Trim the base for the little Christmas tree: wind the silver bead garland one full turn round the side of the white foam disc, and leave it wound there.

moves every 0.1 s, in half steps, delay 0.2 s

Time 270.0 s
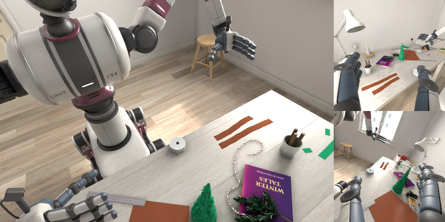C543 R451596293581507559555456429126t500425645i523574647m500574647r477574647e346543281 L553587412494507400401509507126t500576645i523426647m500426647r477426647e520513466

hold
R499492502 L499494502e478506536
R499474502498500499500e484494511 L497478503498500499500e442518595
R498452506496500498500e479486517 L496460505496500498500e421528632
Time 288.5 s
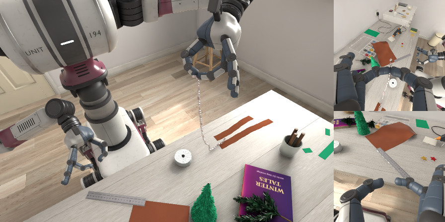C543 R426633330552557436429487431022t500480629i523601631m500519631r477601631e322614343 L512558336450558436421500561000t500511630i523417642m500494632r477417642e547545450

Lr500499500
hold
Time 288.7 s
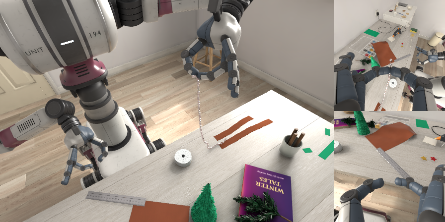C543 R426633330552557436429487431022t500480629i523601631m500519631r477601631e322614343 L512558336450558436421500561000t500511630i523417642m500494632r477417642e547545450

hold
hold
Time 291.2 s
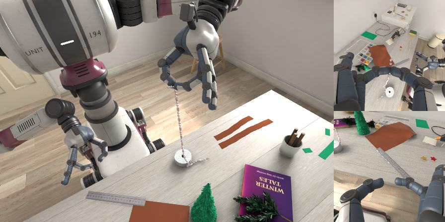C543 R426633330552557436429487431022t500480629i523601631m500519631r477601631e322614343 L498558328450558436421500561000t500511630i523416642m500494632r477416642e549545439

hold
hold
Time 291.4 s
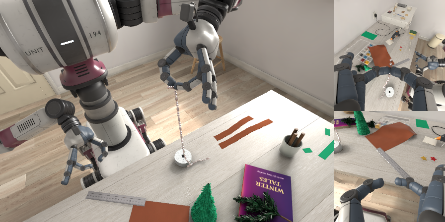C543 R426633330552557436429487431022t500480629i523601631m500519631r477601631e322614343 L498558328450558436421500561000t500511630i523416642m500494632r477416642e549545439

hold
hold
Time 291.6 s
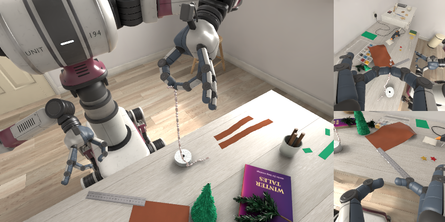C543 R426633330552557436429487431022t500480629i523601631m500519631r477601631e322614343 L498558328450558436421500561000t500511630i523416642m500494632r477416642e549545439

hold
hold
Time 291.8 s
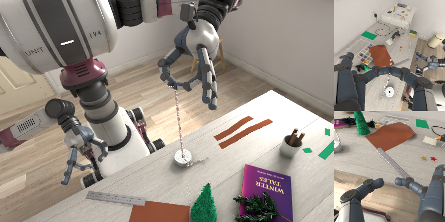C543 R426633330552557436429487431022t500480629i523601631m500519631r477601631e322614343 L498558328450558436421500561000t500511630i523416642m500494632r477416642e549545439

hold
hold
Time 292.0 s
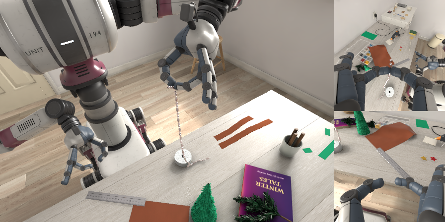C543 R426633330552557436429487431022t500480629i523601631m500519631r477601631e322614343 L498558328450558436421500561000t500511630i523416642m500494632r477416642e549545439

hold
hold
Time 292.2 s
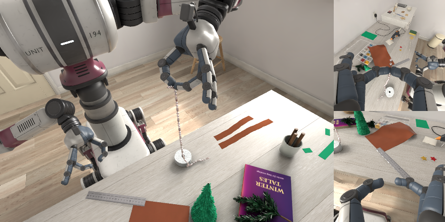C543 R426633330552557436429487431022t500480629i523601631m500519631r477601631e322614343 L498558328450558436421500561000t500511630i523416642m500494632r477416642e549545439

hold
hold
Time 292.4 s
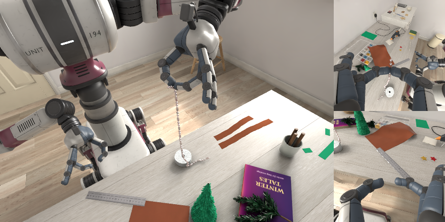C543 R426633330552557436429487431022t500480629i523601631m500519631r477601631e322614343 L498558328450558436421500561000t500511630i523416642m500494632r477416642e549545439

hold
hold
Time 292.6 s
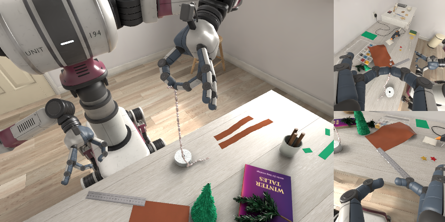C543 R426633330552557436429487431022t500480629i523601631m500519631r477601631e322614343 L498558328450558436421500561000t500511630i523416642m500494632r477416642e549545439

hold
hold
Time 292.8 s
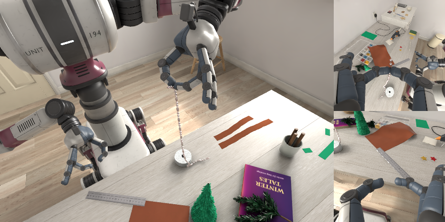C543 R426633330552557436429487431022t500480629i523601631m500519631r477601631e322614343 L498558328450558436421500561000t500511630i523416642m500494632r477416642e549545439

hold
L500522489e500518491
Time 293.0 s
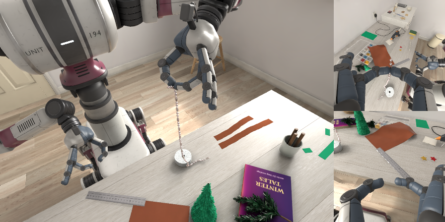C543 R426633330552557436429487431022t500480629i523601631m500519631r477601631e322614343 L498558328450558436421500561000t500511630i523416642m500494632r477416642e549545439

L497542481497502501500e499522487
L480550485e500518491
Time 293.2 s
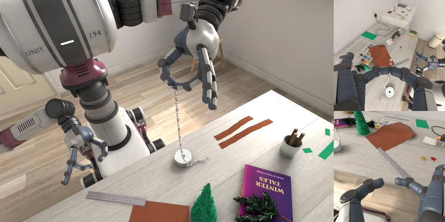C543 R426633330552557436429487431022t500480629i523601631m500519631r477601631e322614343 L498558328450558435421500561000t500511630i523416642m500494632r477416642e549546438

L462548497e500514496
L452546516e498512506
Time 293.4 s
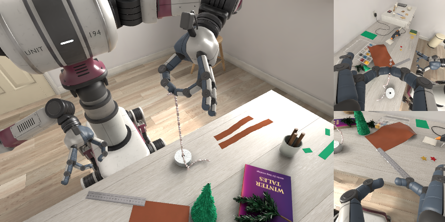C543 R426633330552557436429487431022t500480629i523601631m500519631r477601631e322614343 L498564325449557435421500562000t500511630i523416642m500494632r477416642e549548437

L451544533
L457540544
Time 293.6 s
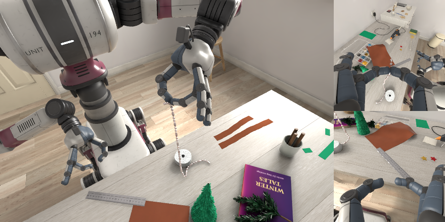C543 R426633330552557436429487431022t500480629i523601631m500519631r477601631e322614343 L493569326449557435421500562000t500511630i523416642m500494632r477416642e548550438

L466540553
L479540558
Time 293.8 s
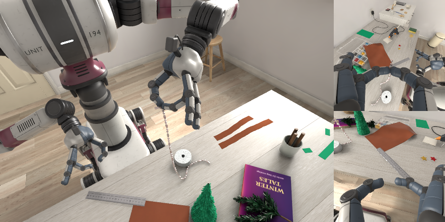C543 R426633330552557436429487431022t500480629i523601631m500519631r477601631e322614343 L488573330449557435421500562000t500511630i523416642m500494632r477416642e548550441

L493542562
L508542562
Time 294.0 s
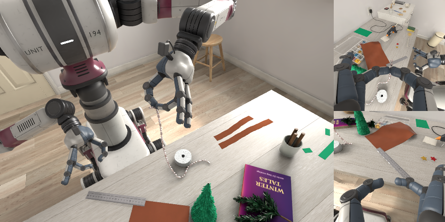C543 R426633330552557436429487431022t500480629i523601631m500519631r477601631e322614343 L485578335449557435421500562000t500511630i523416642m500494632r477416642e547550447

L520540559501500498500
L532540553
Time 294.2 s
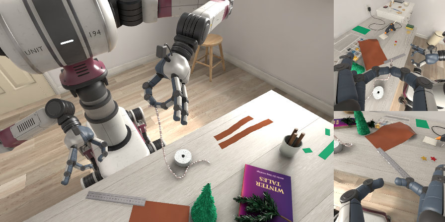C543 R426633330552557436429487431022t500480629i523601631m500519631r477601631e322614343 L484582342450557435421500562000t500511630i523416642m500494632r477416642e546548454

L542542544499500497500
L554542532499500497500
